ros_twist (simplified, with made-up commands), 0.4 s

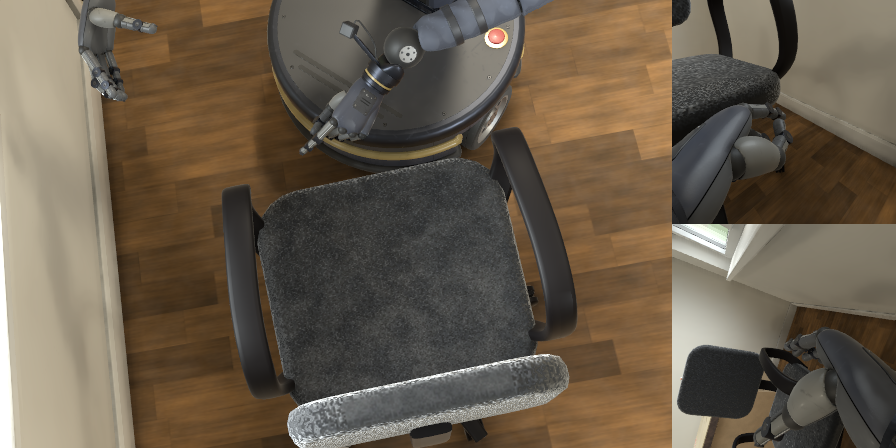R 501 -126 767, 6 100 6, 92 -3 -39, 96, tips 15 -12 123, 21 106 124, 4 106 125, -13 107 122, -28 104 102. L 321 62 406, 39 -50 -78, -91 -33 -24, 0, tips 33 -78 95, 29 -110 122, 5 -40 64, -10 -38 59, -22 -37 55. Camera 880 701 2254, -22 -26 -94, -58 81 -9

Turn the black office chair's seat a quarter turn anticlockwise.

right_twist: {linear: {x: 0.000, y: 0.000, z: 0.000}, angular: {x: 0.00, y: 0.00, z: 0.00}}
right_gripper: {position: 0.096}
right_thumb: {thumb_x: 0.000, thumb_y: 0.000, thumb_z: 0.000}
right_index: {index_x: 0.000, index_y: 0.000, index_z: 0.000}
right_middle: {middle_x: 0.000, middle_y: 0.000, middle_z: 0.000}
right_ring: {ring_x: 0.000, ring_y: 0.000, ring_z: 0.000}
right_little: {little_x: 0.000, little_y: 0.000, little_z: 0.000}
left_twist: {linear: {x: -0.074, y: -0.035, z: 0.016}, angular: {x: 0.02, y: 0.00, z: -0.37}}
left_gripper: {position: 0.000}
left_thumb: {thumb_x: 0.000, thumb_y: 0.000, thumb_z: 0.000}
left_index: {index_x: 0.000, index_y: 0.000, index_z: 0.000}
left_middle: {middle_x: 0.000, middle_y: 0.000, middle_z: 0.000}
left_ring: {ring_x: 0.000, ring_y: 0.000, ring_z: 0.000}
left_little: {little_x: 0.000, little_y: 0.000, little_z: 0.000}
